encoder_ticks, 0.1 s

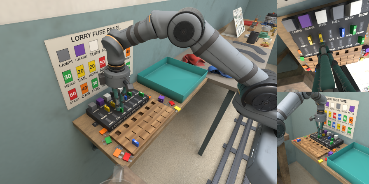R joints -3 -17 52 66 -20 73 -31, 658 173 56, 0 0 -100, 51 -86 -1, 11. Torso joints 726. Base. Camera 265 519 542, 50 -62 -61, -76 -65 3
2010,1856,2643,2796,1821,2879,1697,11,726,0,0,2048

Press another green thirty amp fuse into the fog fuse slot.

2009,1858,2646,2790,1820,2884,1695,21,726,0,0,2048
